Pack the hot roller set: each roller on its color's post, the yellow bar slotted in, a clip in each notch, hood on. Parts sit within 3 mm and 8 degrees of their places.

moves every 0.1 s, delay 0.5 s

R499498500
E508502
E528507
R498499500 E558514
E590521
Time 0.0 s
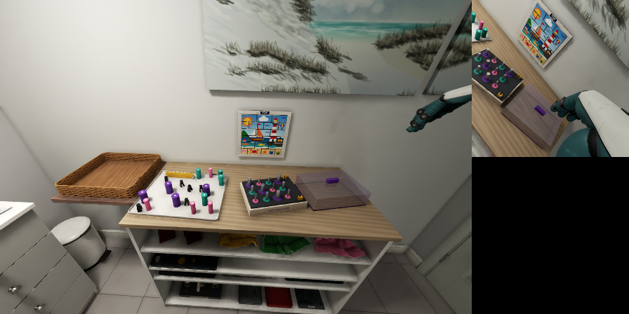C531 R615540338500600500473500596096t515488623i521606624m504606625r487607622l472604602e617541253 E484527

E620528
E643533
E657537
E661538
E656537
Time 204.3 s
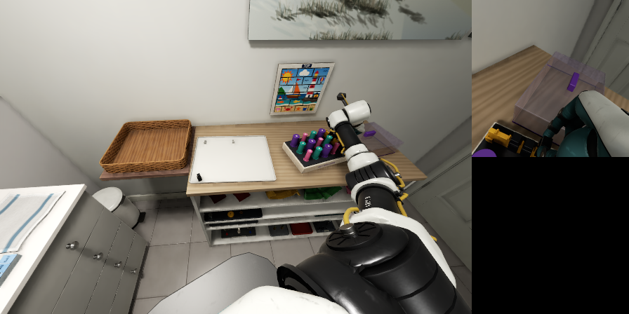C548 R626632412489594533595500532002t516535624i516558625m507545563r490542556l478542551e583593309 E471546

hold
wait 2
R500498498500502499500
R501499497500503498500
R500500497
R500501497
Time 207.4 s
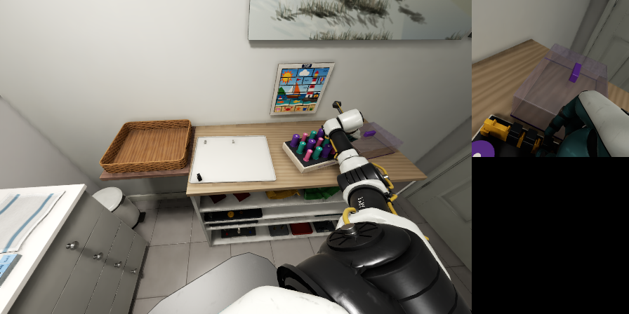C548 R626641412492594533595498530009t515530624i515563625m507545563r490542556l478542551e579597310 E471546

R466465492500495499500
R452476490500490500500m500500502r500500502l500500502
R444490488499486500500r500500502
R440498488499482501500r500500502
R439502488500480501500l501500501
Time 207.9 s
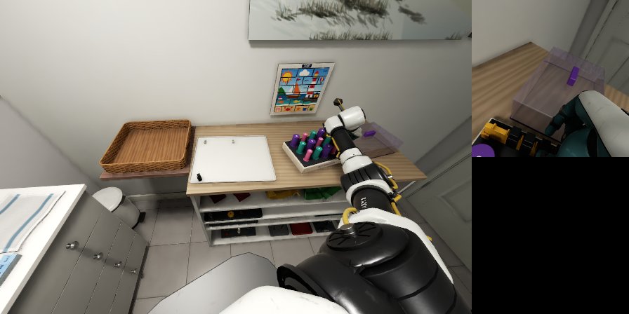C548 R625635411492594533595498530010t515529624i516565625m506544572r490540562l478540556e584595308 E471546

R440504489500480501500l501500501
R441504489499480501500
R440504489499479501500
R440503488500479501500l500499501
R440504488500480501500
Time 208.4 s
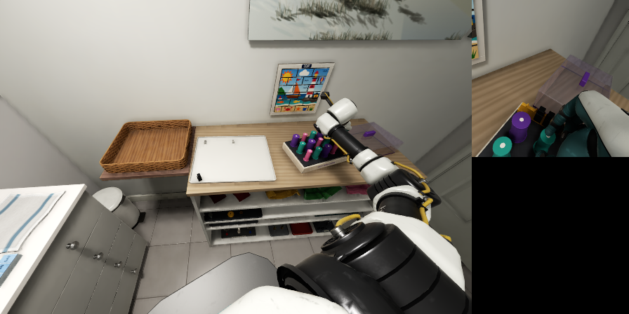C548 R600628407486594530587497549011t515529624i516565625m506544574r490540565l478540558e596589298 E471546

R441503488500480501500
R440504488500480501500
R442503487500480500500
R442503486500480500500
R442503486499479501500
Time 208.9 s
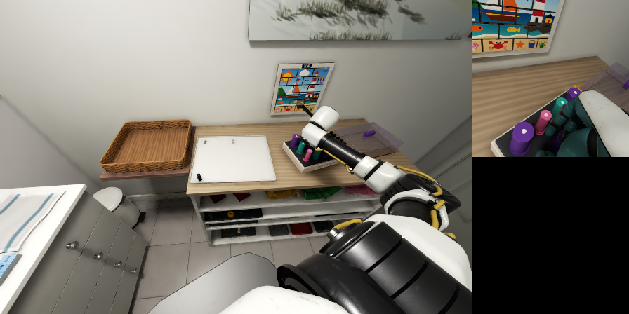C548 R568631401476594522563498577011t515529624i516565625m506544574r490540566l479539560e596593295 E471546

R441504485499480501500
R441504485500480500500
R441504483500480500500
R442503482500479500500
R443503481500480500500
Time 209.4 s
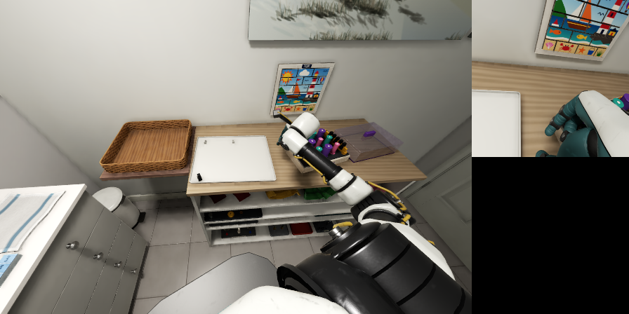C548 R542633395470594514537498593011t515529624i516565625m506544574r490540566l479539560e582611295 E471546

R443503481500480500500
R442503480499480501500
R443503479499480501500
R443503479500480500500
R444504479500480500500
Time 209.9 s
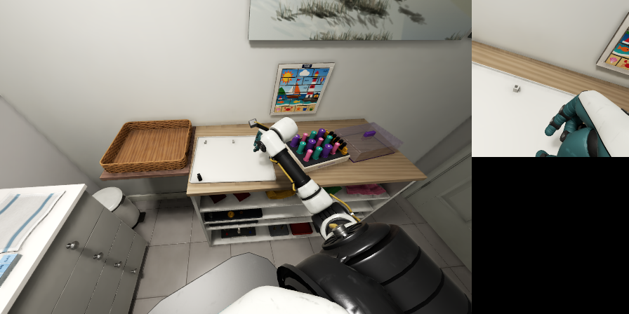C548 R511635385467594501499499600011t515529624i516565625m506544574r490540566l479539560e559626295 E471546

R443504478500481500500
R445506478500485500500
R446508479500489500500
R456511483500493500500
R470512488
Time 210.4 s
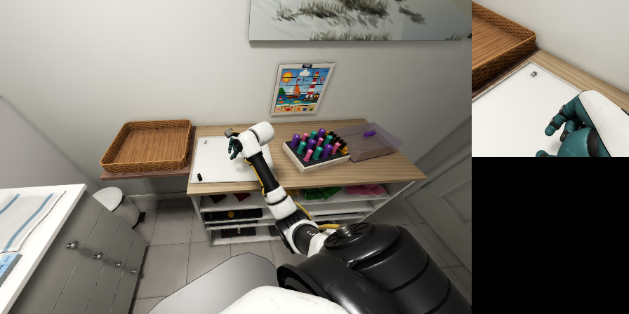C548 R486638376468594490469500595011t515529624i516565625m506544574r490540566l479539560e532632293 E471546

R485510493
hold
R499500498
hold
hold
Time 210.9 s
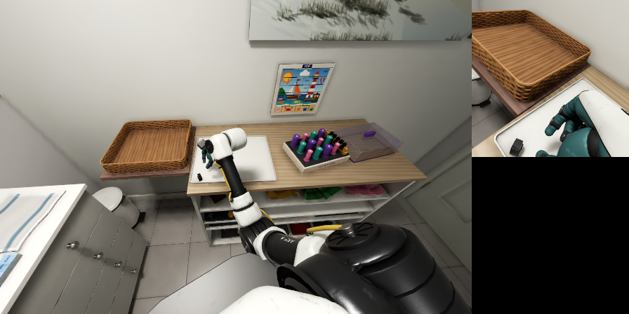C548 R461643367471594483450500586011t515529624i516565625m506544574r490540566l479539560e511631286 E471546

hold
hold
R500498499
R501498500
hold
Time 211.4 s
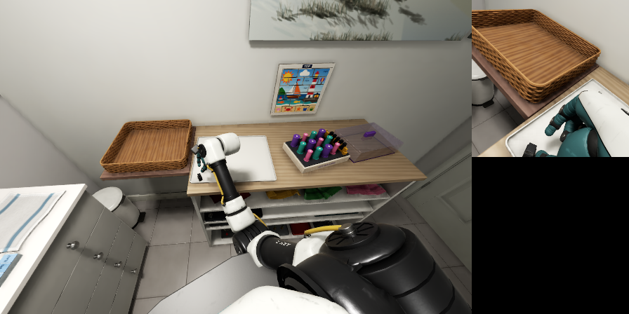C548 R459645366471594483450500587011t515529624i516565625m506544574r490540566l479539560e509631285 E471546

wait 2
R497503498
R495510497
R492519495500501500500
R491523494
R491521494
R494514496
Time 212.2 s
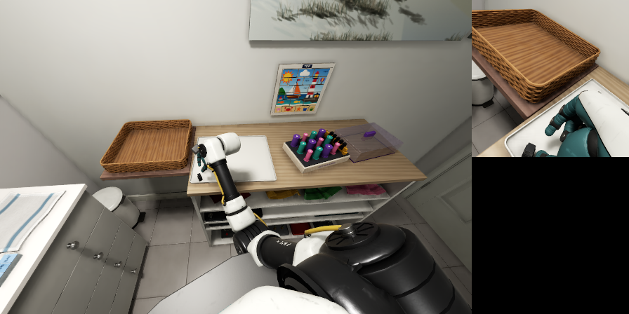C548 R459644366471594483450500587011t515529624i516565625m506544574r490540566l479539560e509631285 E471546

R497506498
hold
hold
hold
Rt500503501i500495500
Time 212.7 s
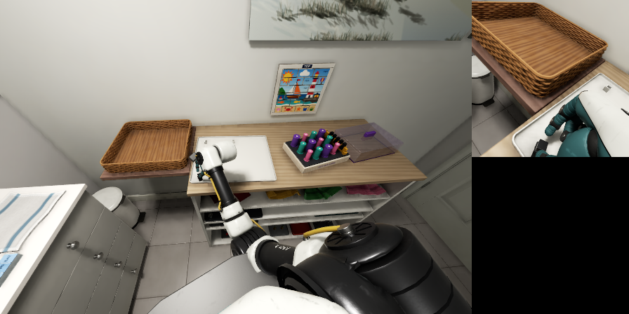C548 R456654365470594483451500587011t515529624i516565625m506544574r490540566l479539560e508632280 E471546

hold
Rt500504500i500495500
Rt499505500i500495500
Rt499505500i500495500
Rt500505500i501494500
Rt501504499i501496499
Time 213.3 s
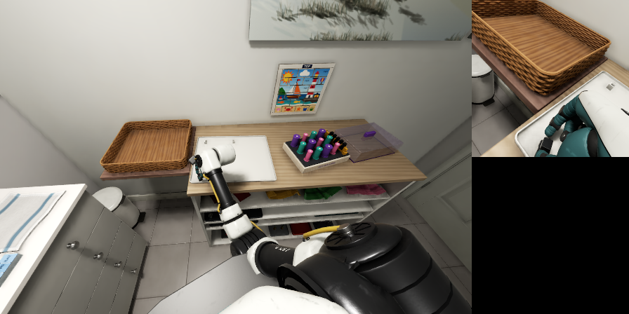C548 R455655365470594483451500587007t515530625i516562626m506544574r490540566l479539560e508633280 E471546

Rt501508497i501491497m500500498r500500498l500501498
Rt502513495i502487494m500500497r500500497l501500497
Rl501501497
R500494499t501515495i502486495m500500497r500500497l501501497
R500486499m500500497r500500497
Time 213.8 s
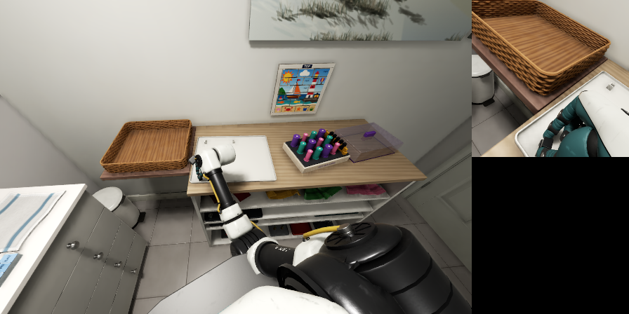C548 R455655365470594483451500587003t515533625i516558626m506544574r490540566l479539560e508633280 E471546

R503474500500503500500m500500497l500500498
R508463500500508500500t502514496m500500497r500500497l500500498
R515458502500514500500
R521462504500518500500m500500497r500501497l500501498
R527470506500520500500
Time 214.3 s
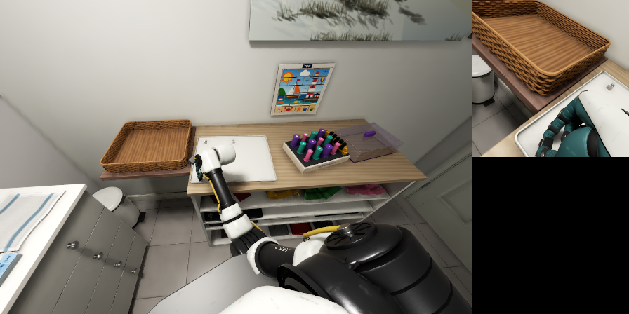C548 R456653365470594483451500587001t515534624i516557626m506544570r490540562l479540556e507632280 E471546

R531476507500521500500m500500497r500501498l500501498
R534482508500521499500
R536486508500520499500m500500497r500501499
R537489509500520500500
R537489509500520500500
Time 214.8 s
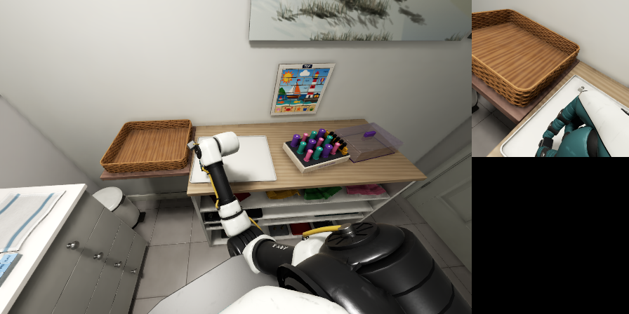C548 R464637367467594491472500596001t515534624i516557626m506544566r490541558l479541553e506631282 E471546

R537490509500521500500m500501499r499501499l500501499
R537490509500521499500
R537491509500520499500
R537490509500520499500
R533491508500516500500
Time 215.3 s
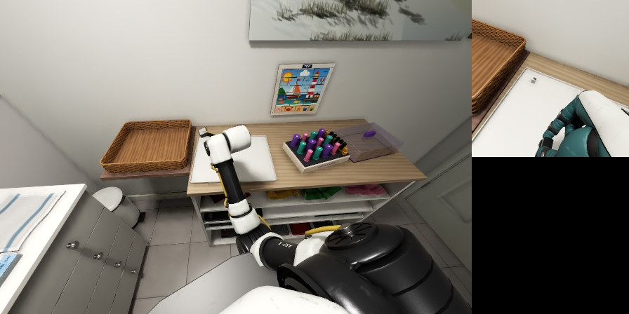C548 R481630372466594503508500600002t515534624i516557626m506544563r490542557l478541551e514633284 E471546

R527493506500510500500
R517495504500504500500
R508496501
hold
R499498499500500499500
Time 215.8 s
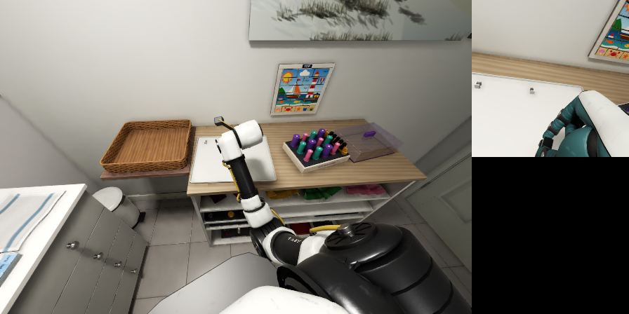C548 R500626378469594514540500592002t515534624i516557626m506545562r490542556l478542551e524632289 E471546

hold
R499499499
hold
B502494496
B506483488
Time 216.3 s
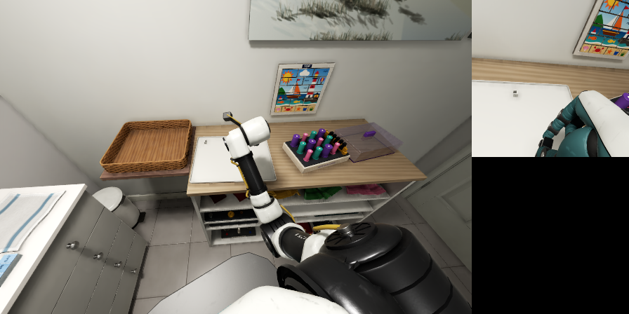C548 R504625379469594515543500590002t515534624i516557626m506545562r490542556l478542551e529632291 E471546

B511470479
B516458472
B519448466
B521442462
B522439459
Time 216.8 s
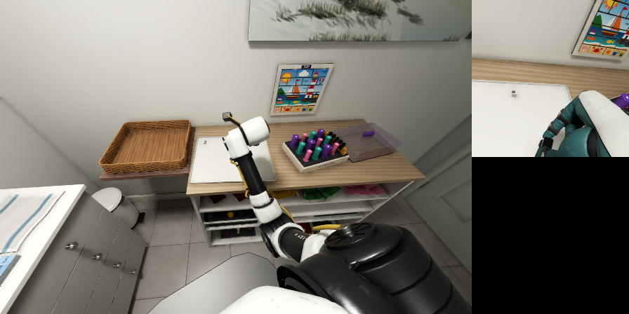C547 R505625380470594515543499590002t515534624i516557626m506545562r490542556l478542551e530632293 E471546

B522439458
B521440459
B519445462
B516453468
B513463475
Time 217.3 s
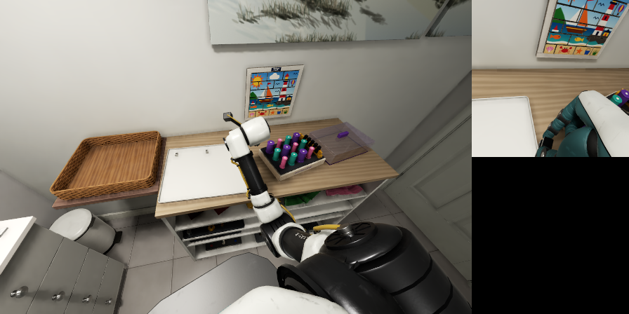C548 R505626379470594514543500590002t515534624i516557626m506545562r490542556l478542551e529632291 E471546

B510474483
B505488491
hold
hold
hold
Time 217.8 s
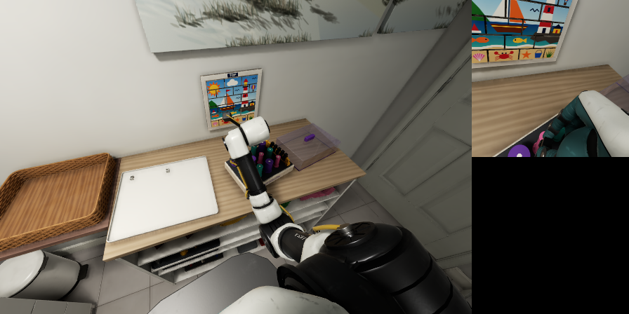C548 R504625378469594515543500590002t515534624i516557626m506545562r490542556l478542551e527632290 E471546

Rt503514495r500501500
hold
hold
hold
hold
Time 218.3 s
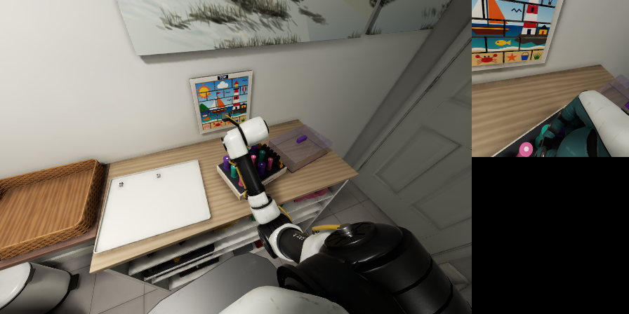C547 R504625379470594515543500590002t515534624i516557626m506545562r490542556l478542551e528632292 E471546

R503494502500502500500
R509491507500504500500
R518491515500509500500
R524494520500515500500
R528496525501519500500
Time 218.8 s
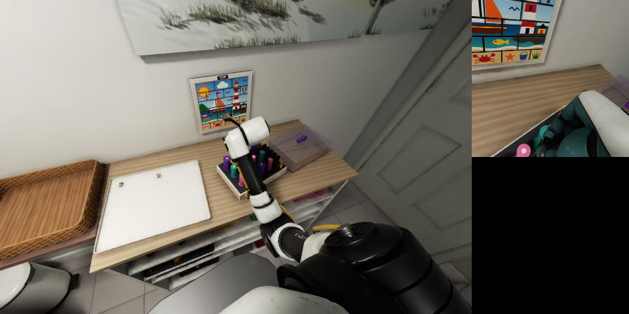C548 R504625379470594515543500590002t516534624i516557626m506545562r490543556l478542551e528632291 E471546

R529497525501520500500
R529500525501520500500
R529503525500519500500
R527511524500518500500
R525517522500515499500
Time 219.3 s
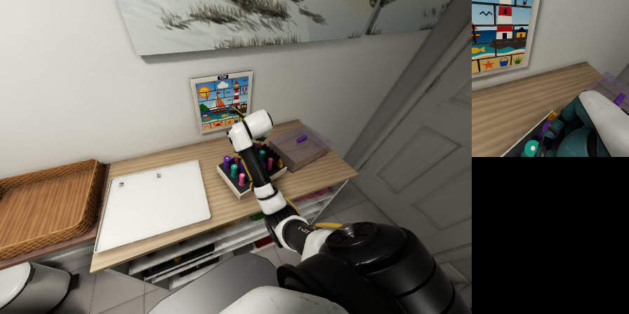C548 R514623387473594520559500581002t516534624i516557626m506545562r490543556l478542551e533628298 E471546

R517520514501509499500
R509517506
R502511500t501514496
hold
R499499499500500500500
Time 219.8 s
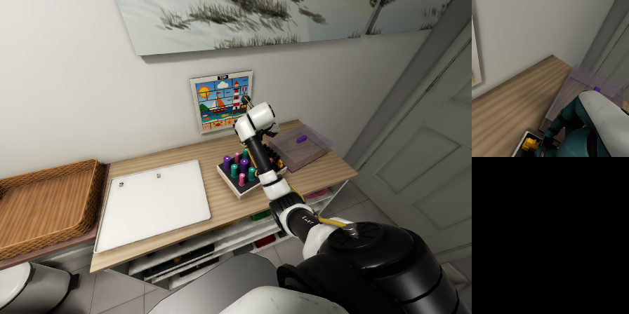C548 R528627400480594527581500559002t516534624i516557626m506545562r490543556l478542551e537623305 E471546

R499498499
hold
hold
R498497498501500499500
R497497497502501497500
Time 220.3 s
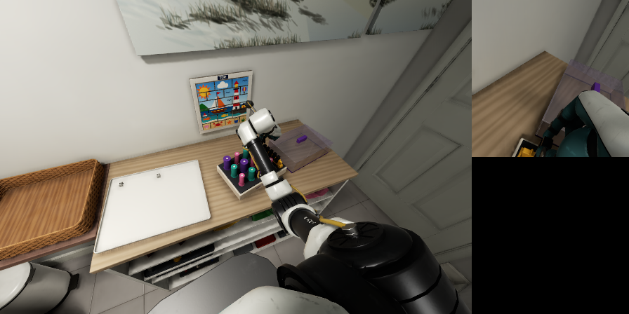C548 R530633402481594528583500556002t516534624i516557626m506545562r490543556l478542551e538624304 E471546

R495498497503501495500
R496498498503501495500
R497498498502501496500
R498499498502501498500
R499499499501500499500
R499500499
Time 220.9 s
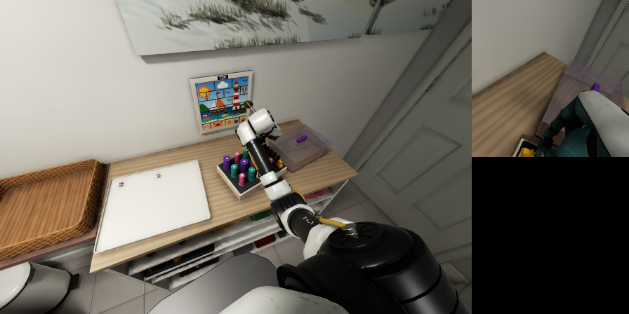C548 R530632402483594530583497555002t516534624i516557626m506545562r490543556l478542551e536624304 E471546

R500500499
R499502498
R499505498
R499508498
R500511499
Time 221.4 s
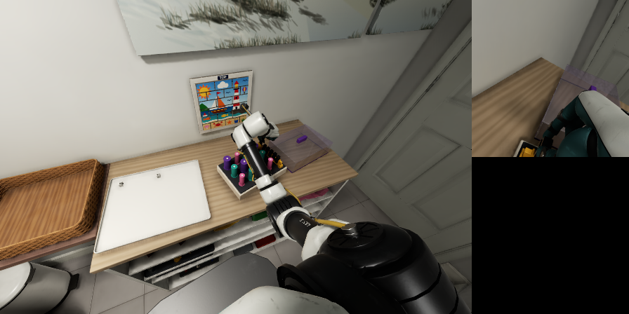C548 R529633402488594533583491555002t516534624i516557626m506545562r490543556l478542551e534625303 E471546

R500511499
R500509499
R499506498
R499505499
R499503499
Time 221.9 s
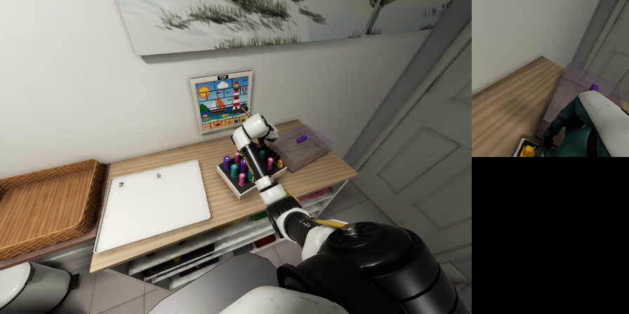C548 R529636402488594533583491555002t516534624i516557626m506545562r490543556l478542551e534626301 E471546

R500501499
hold
Rt500513496
hold
Rt500510497i502489496
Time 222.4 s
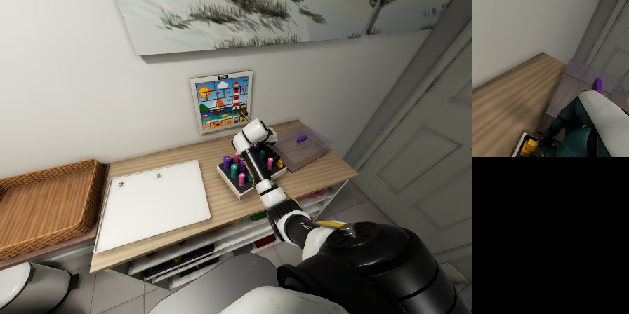C548 R529640402488594533583491555002t516534624i516557626m506545562r490543556l478542551e534627300 E471546

Rt500503499i501496499
Rt500499500i500501500
Rt500497500i499503500
Rt500495500i499505500
Rt499492500i499506499m500499505r500498503l500498503
Rt499491500m500500505r500497504l500499503
Rt498490501i500502500m500500506r500499505l501498506
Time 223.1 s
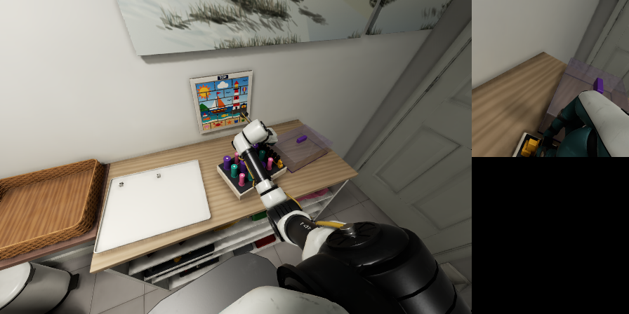C548 R529641402488594533583491555003t516534624i516558626m506545562r490543556l478542551e534627300 E471546

R498498497t498490501m500500503r500499503l501499503
R497493497t497489501i500499500m500498505r500500502l501498504
R498485497t498489501m500498504r500500502l501499503
R503475499t498489502m500499504r500500502
R509468501r500500502
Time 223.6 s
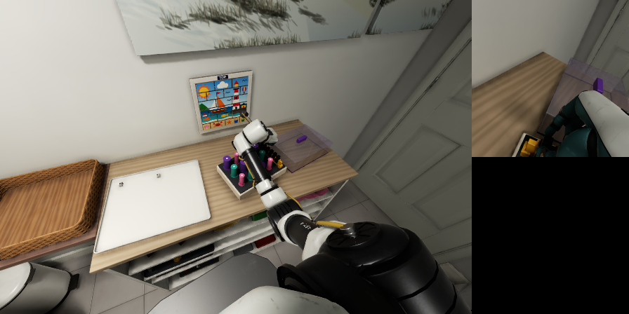C548 R529641402488594533583492555007t516533623i515565625m506545567r490541559l478541553e534627300 E471546

R515474502t500500501m500501502r500500502l500500501
R516485502t501507500r500500502l500500501
R511495500t502508499r500500502
Rt501506499
hold
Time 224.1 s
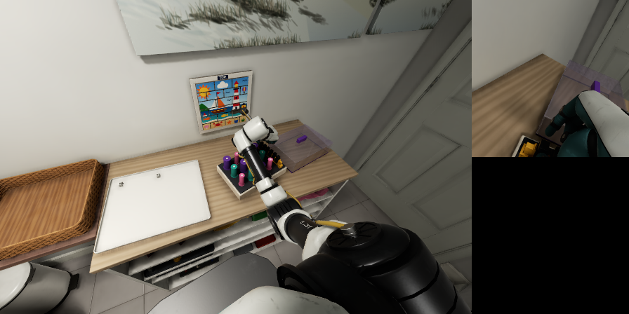C548 R530635402488594533583492555017t514522625i515565625m507543573r490541563l479539558e536625303 E471546

hold
Rt500499500i500502500m500500501
Rt500491502i500512502m499501512r500500503l500500501
Rt500476502i502526502m498510532r499501525l501498514
Rt500466500i502531500m497538547r497527551l499510538
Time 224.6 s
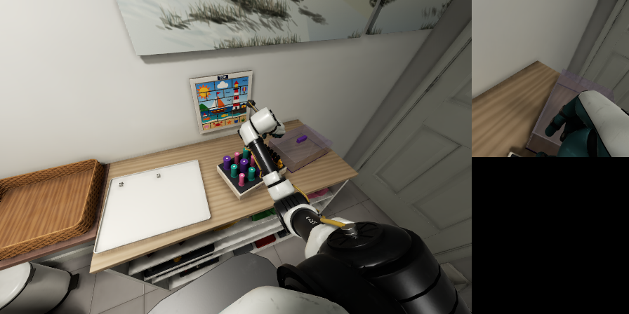C548 R535630403488594533583492555011t515528624i515565625m507544574r490540566l479539559e539624304 E471546

Rt500468497i505526498m497559538r495555552l494540547
Ri505517496m499545520r498564530l491561531
Ri504509498m501527503r500537508l494553508
Rm501512499r502517498
Rr501508498l501512494
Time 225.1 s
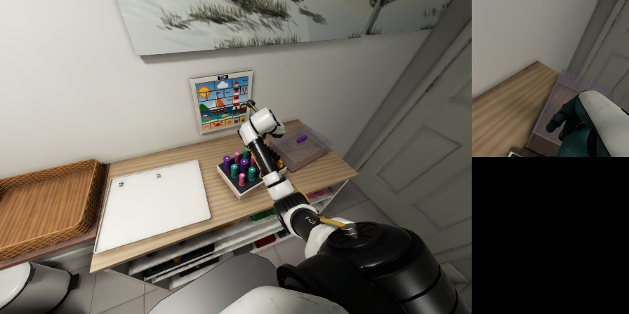C548 R535630403488594533583492555035t515514627i516583628m505547596r490539580l479537567e539624304 E471546

R501498499t500507501i500487501m500491500r500496499l501492503
R507498500500498500500t500511501i500485501r500490499l500489504
R514498502499494499500t500515501i500486500m500488500r500488500l500488504
R518497503498488499500t500513500i500489500m500488500r500489500l500488501
R519496503497483498500t500512500i500487500m500488500r500488500
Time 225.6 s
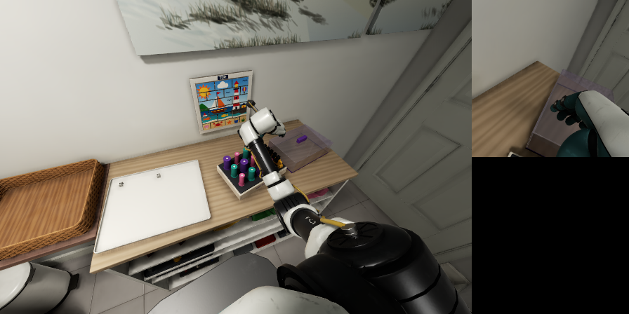C548 R535630403488594533583491555096t515488623i521606624m504604625r488601623l472598606e539624304 E471546

R518497502496481498500t500513500i500487500m500488500r500488500
R517497502496480498500t500512500i500488500m500488500r500488500l499495499
R517497503496480498500t500511500i500493500m500488500r500488500l499499499
R517496503497479497500t500510500i500495500m500495500r500493500l500498499
R517497503497480497500t500503500i500496500m500495500r500495500l500497500
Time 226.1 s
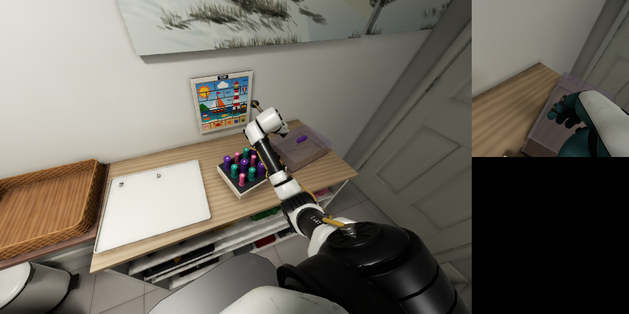C548 R540630404486594529577492564068t515505624i521587625m504588625r488590622l473581611e551622304 E471546

R517497502498480496500t500503500r500497500
R517497503498480496500i500499500m500498500
R517496503498480496500t500501500m500499500
R516496503498480496500t500503500i500498500m500498500
R517497503498480496500t500501500i500499500m500499500
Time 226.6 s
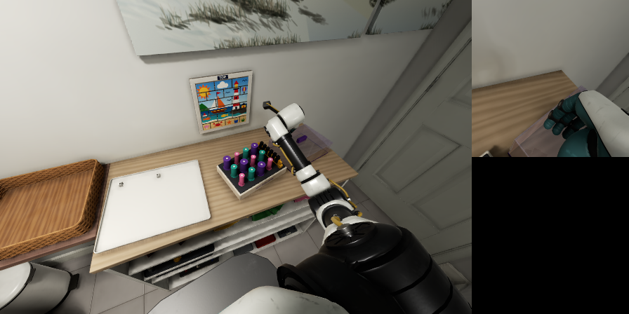C548 R550629406482597516547494588035t515522624i521571625m504573626r488573622l472575609e569614304 E471546

R516498502498480496500t500501500
R517497503499480496500i500501500
R516497503499480496500
R516497502500480496500
R516497502500480495500
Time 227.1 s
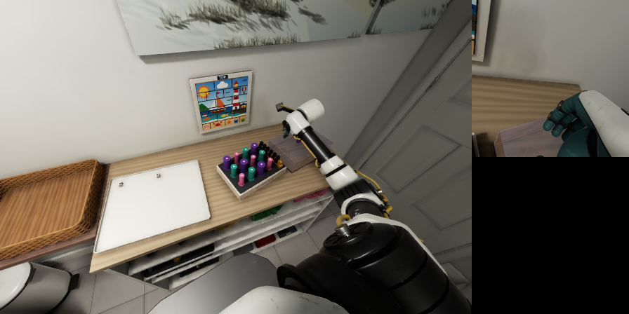C548 R558629408485599506514496599030t515524624i521569625m504569625r488570622l472573609e582603304 E471546

R516498502500480495500
R516498502500480495500
R516499502501480495500
R517499502501480495500
R517500501501483496500
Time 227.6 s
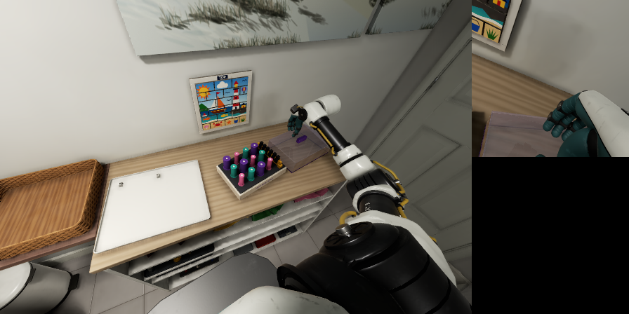C548 R566629409490600501482498598031t515524624i521570625m504569626r488570622l472573609e585595306 E471546

R517502501501488497500
R515503501501493498500
R509502500
hold
hold
